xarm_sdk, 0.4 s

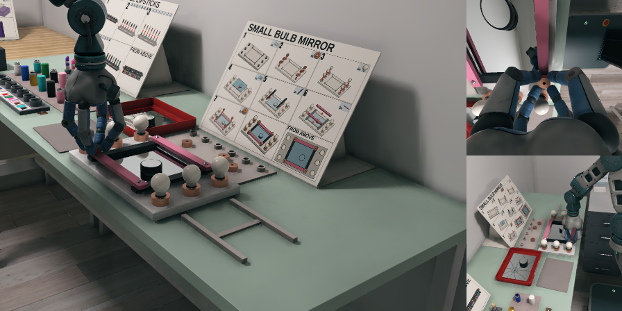R 402 -11 61, 0 0 -100, -70 72 0, 23, tips 0 -21 158, 21 0 158, 0 21 158, -22 0 158. Camera -69 -1047 501, 58 72 -38, 79 -62 4
arm.set_servo_cartesian([402.1, -10.9, 60.9, 179.9, 0.0, -135.7])
arm.set_gripper_position(121)
arm.move_thumb(0.0, -20.6, 157.9)
arm.move_index(20.7, 0.0, 158.3)
arm.move_middle(0.0, 21.3, 158.5)
arm.move_ring(-21.9, 0.0, 157.9)

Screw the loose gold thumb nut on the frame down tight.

arm.set_servo_cartesian([402.1, -11.0, 60.7, 180.0, 0.0, -135.8])
arm.set_gripper_position(0)
arm.move_thumb(0.0, 4.3, 142.0)
arm.move_index(-17.7, 0.0, 130.7)
arm.move_middle(0.0, -18.1, 130.7)
arm.move_ring(17.5, 0.0, 131.0)
